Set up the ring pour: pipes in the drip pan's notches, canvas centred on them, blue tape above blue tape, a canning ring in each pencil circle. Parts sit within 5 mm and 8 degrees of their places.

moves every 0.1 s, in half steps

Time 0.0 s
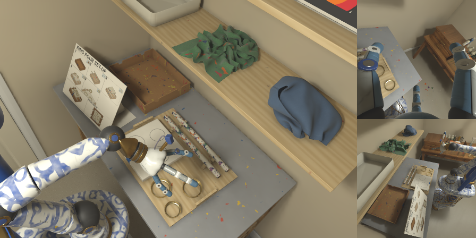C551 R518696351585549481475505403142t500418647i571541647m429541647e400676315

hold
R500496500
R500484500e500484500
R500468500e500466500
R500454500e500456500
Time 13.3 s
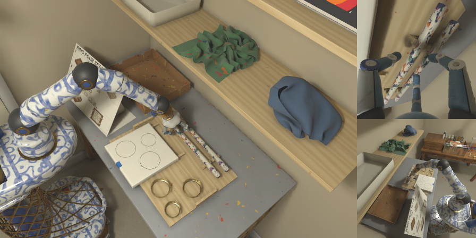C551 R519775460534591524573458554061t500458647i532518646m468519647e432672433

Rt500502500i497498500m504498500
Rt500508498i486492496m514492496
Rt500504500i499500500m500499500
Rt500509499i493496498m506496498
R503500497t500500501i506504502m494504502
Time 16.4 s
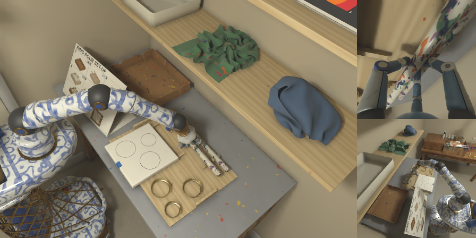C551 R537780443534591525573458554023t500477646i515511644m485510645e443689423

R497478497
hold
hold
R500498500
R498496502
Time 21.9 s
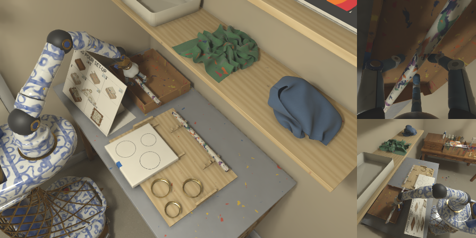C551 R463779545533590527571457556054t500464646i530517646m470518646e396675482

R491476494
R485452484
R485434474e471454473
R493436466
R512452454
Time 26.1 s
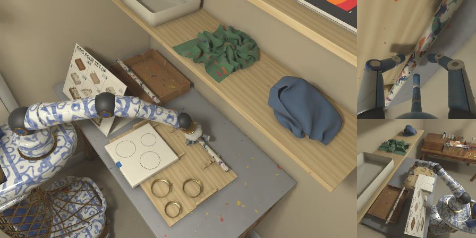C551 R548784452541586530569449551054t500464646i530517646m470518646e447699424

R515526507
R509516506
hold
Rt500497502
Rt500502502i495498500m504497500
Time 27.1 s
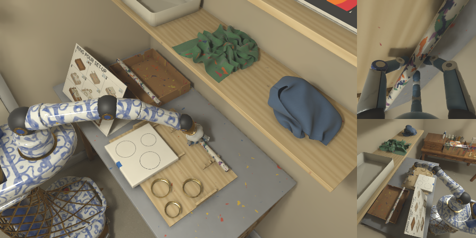C551 R549787452541586530569449551033t500474646i521512646m479512646e448704424

Rt500506498i494497496m505497496
hold
Rt500508498i494497498m506497498
Rm504497499
Rm504497499
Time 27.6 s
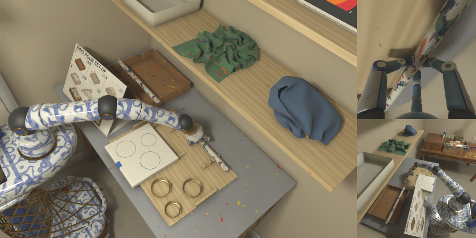C551 R550787453541586530569449551024t500476645i515510643m484510643e448704424

Rt500507498i497497499
R500490500m503497499
R497474497t500508498m503497499
R495462497i497496499
R493460494i496496499m504496499
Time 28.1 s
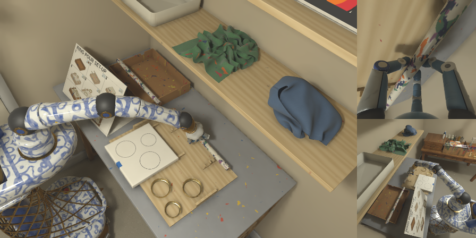C551 R549782452542586530569448551023t500477646i515511644m485511644e447701424

R495470495t500508497
hold
R500494500
hold
hold
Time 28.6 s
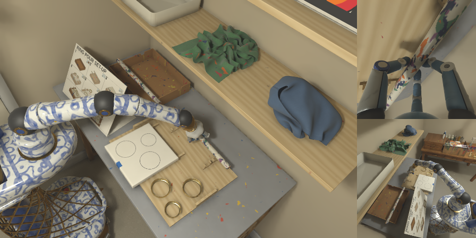C551 R548779452542586530569449551023t500477646i514511644m485511644e446698424

R488482516
R479464532
R469450547500500498500e478444528
R463448555e470440532
R456454568502498498500e466440534
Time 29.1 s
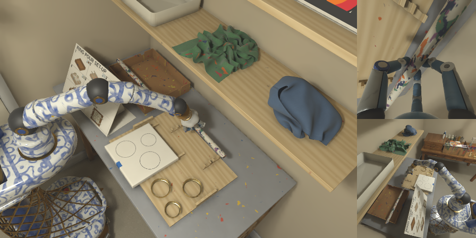C551 R541769462543585531568447551023t500477646i514511644m486511644e441687429

R450464577502498498500
R444476586502500498500
R441484590503500497500
R441490590
R441492592502498498500
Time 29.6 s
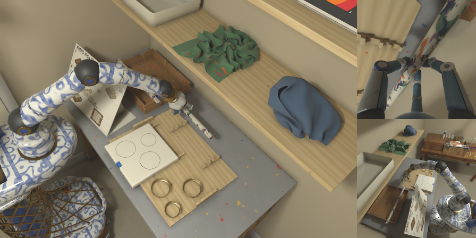C551 R527764485545583533566444550023t500477646i514511644m486511644e432674439

R441496590502498498500
R441498590502498498500
R441498590503498497500
R441500590
R441500590503500497500
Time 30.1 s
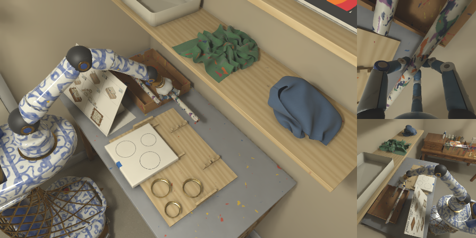C551 R511764509546581535564442550023t500477646i514511644m486511644e423670452

R441500590503500497500
R441500592503500497500
R441500592501498496500
R441502590501498496500
R441502590503500497500
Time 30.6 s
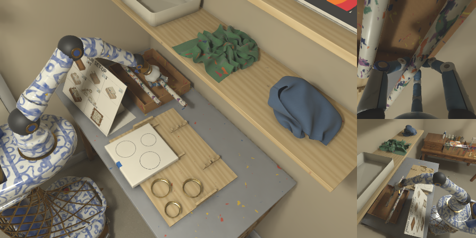C551 R495764532549579537562439549022t500477646i514511644m486511644e411670467

R444504586503500497500
R446508580503500497500
R450508577503500497500
R452508571
R462506559501498496500
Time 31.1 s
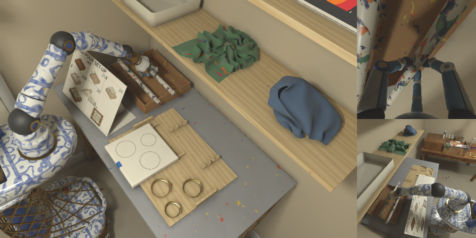C551 R482766553550577539561437548022t500477646i514511644m486511644e399676481

R472506543
R485504521
R494500507
hold
R500500500
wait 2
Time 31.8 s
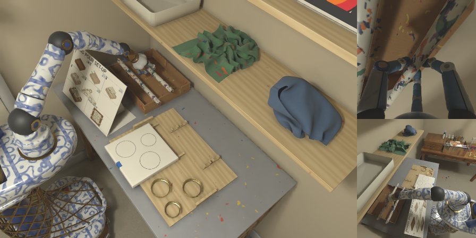C551 R479767557551577540560436548022t500477646i514511644m486511644e395679485

hold
R478496487496502507500
R457494474490502516500
R444490465486500519500
R442492465483500521500e475474491
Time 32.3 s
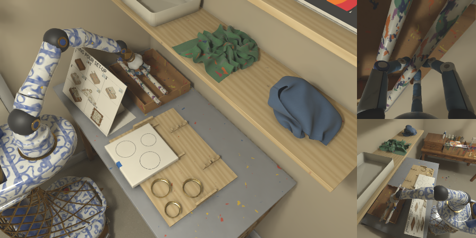C551 R470767552543584533566446552022t500477646i514511644m486511644e392675483

R446492468483500521500e477480493
R457492474486502519500
R475496482
hold
hold
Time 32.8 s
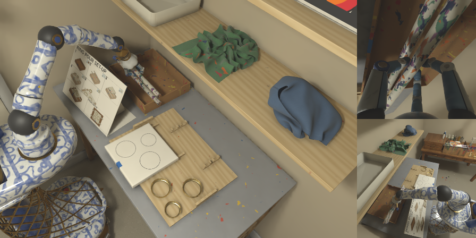C551 R462766547534590526572457555022t500477646i514511644m486511644e389671482

R498498500500500502500
hold
hold
hold
R522502511506500493500
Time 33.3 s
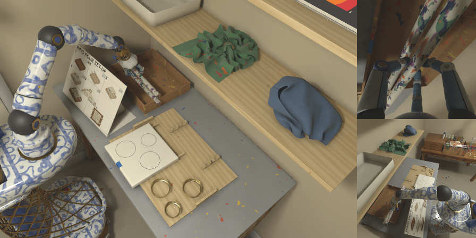C551 R463766547534590527572457555022t500477646i514511644m486511644e389671481

R545504526512498484500
R564508536515498479500
R567506541515498477500
R560504536515500479500
R545504528514500483500
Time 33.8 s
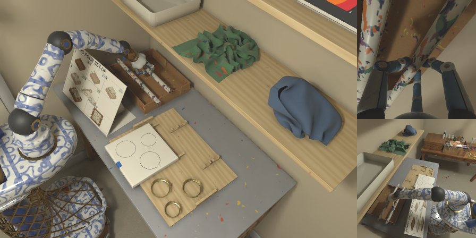C551 R478767557548579537562439549022t500477646i514511644m486511644e394679485

R525502516508498490500
hold
R502496500
hold
hold
R500500500
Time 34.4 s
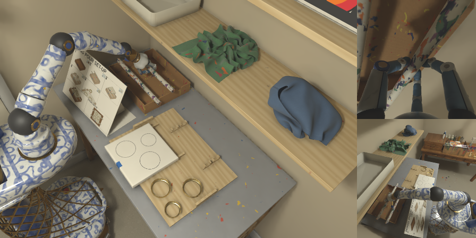C551 R481767558550577540560436548022t500477646i514511644m486511644e396681486

hold
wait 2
R484496488497500505500
R469494475494502511500
R458492468489502514500
R456494466488500516500
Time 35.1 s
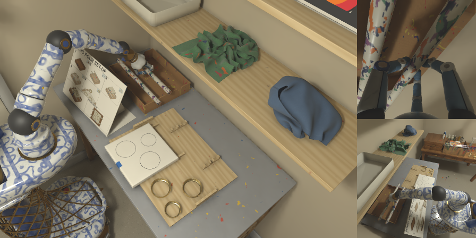C551 R475767554546581536564442550022t500477646i514511644m486511644e394677484

R455496463486500517500
R455494463486500517500
R459494471489500514500
R470496477491502512500
R483498486
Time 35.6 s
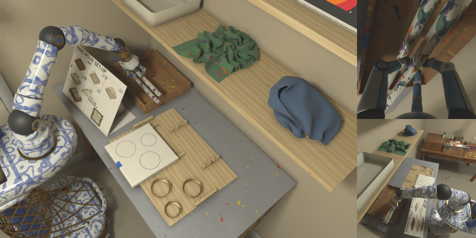C551 R464766546535590528571456555022t500477646i514511644m486511644e390670480

R493500494497500503500
hold
R500498500
hold
hold
hold
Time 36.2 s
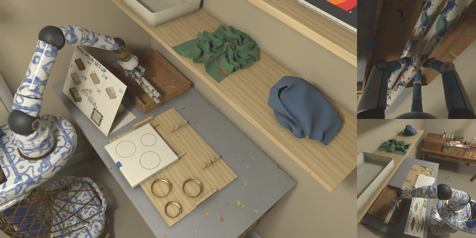C551 R463766545534590527571457555022t500477646i514511644m486511644e390670480

R520502513503500497500
R539504529506500493500
R557508541506500491500
R563508549508500490500
R567508549509500488500
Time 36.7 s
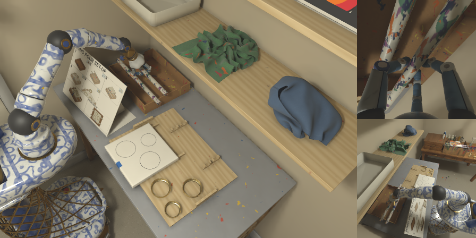C551 R474767553539587530569451554022t500477646i514511644m486511644e396679484

R567508549509500486500
R567506549511498486500
R565508551511498486500
R556510543508500490500
R546516535508500492500
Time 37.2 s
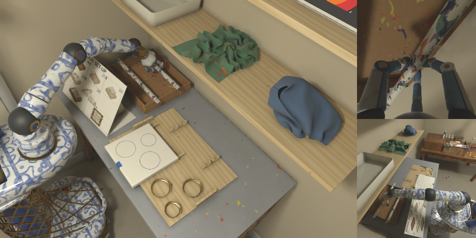C551 R491770566547581536563441550022t500477646i514511644m486511644e406696489

R528518521
R514520509503500495500
R505522505
R502524502
R502524500
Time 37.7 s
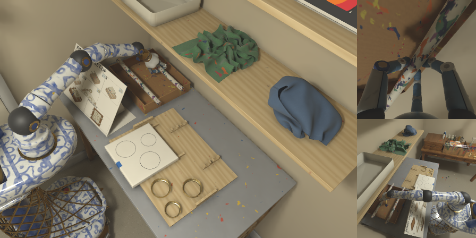C551 R495776569550578538561437548022t500477646i514511644m486511644e409705490

R500522500
R500514500t500503498i501498499m499498499
Rt500494500i510503501m490503501
Rt500488501i516506502m485506502
Rt500488501i516506502m485506502
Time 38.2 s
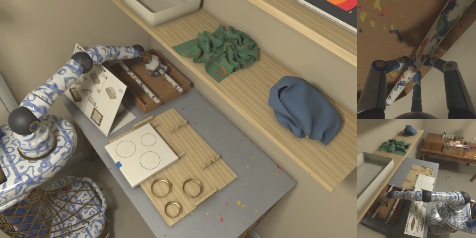C551 R495779569550578538561437548036t500472646i522513645m478513645e409707490

Rt500493501i510504502
Ri504502501m496502501
hold
hold
hold
R486478489t500496500i503502500m497502500
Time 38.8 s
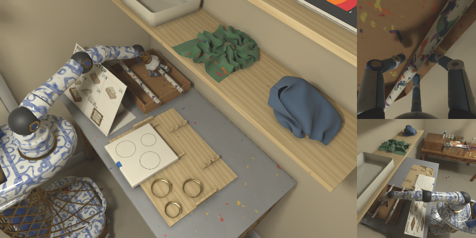C551 R495779569550578538561437548055t500465647i531518647m469518647e409707490

R474456478
R469442463
R477446446499500504500
R495458427497500505500e491422465
R512468408494500507500
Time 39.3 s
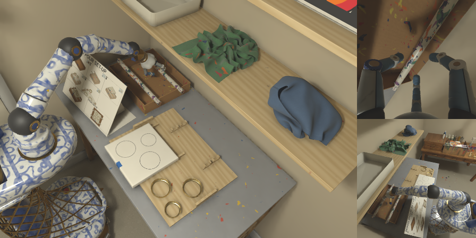C551 R490766555548579538562438549062t500461647i534519647m466520647e403685485

R525478397492500508500
R532480390492500510500
R533482386492500510500
R533482388494500511500
R533482388494500511500
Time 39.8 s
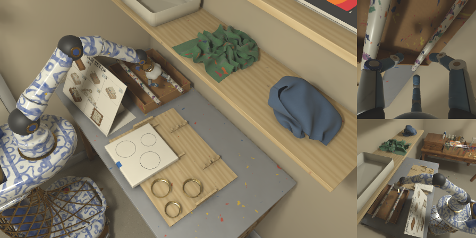C551 R498761527542584533566446552062t500461647i534519647m466520647e410672469

R532482390492500508500
R530482392492500508500
R528482402494500509500
R524486419494500507500
R517490440495500505500
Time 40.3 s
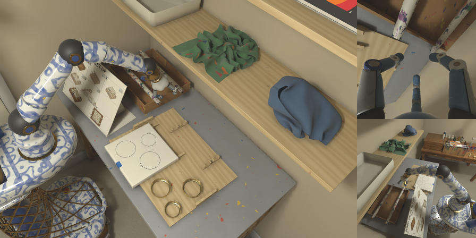C551 R505757502537589529569453555062t500461647i534519647m466520647e416666455

R507496469497500503500
R503498488
hold
hold
hold
B498497500
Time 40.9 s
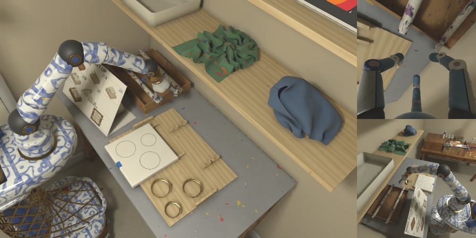C551 R506757500536589528570455556062t500461647i534519647m466520647e417665453

B493493500
B488487500
B484482500
B480477500
B476473500
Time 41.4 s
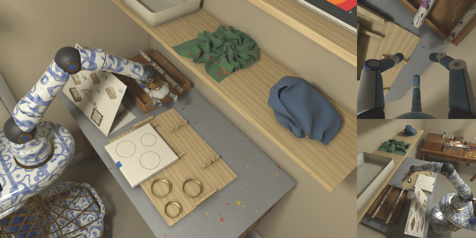C551 R505757488536589528570455556062t500461647i534519647m466520647e416665443

B472468500
B470465500
B468463500
B466462501
B464460501
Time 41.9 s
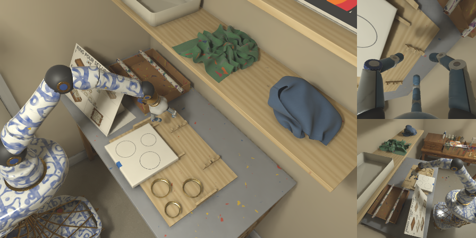C551 R503757463535589528570455556062t500461647i534519647m466520647e415665419

B465460500
B466460500
B467462500
B468464500
B470467500
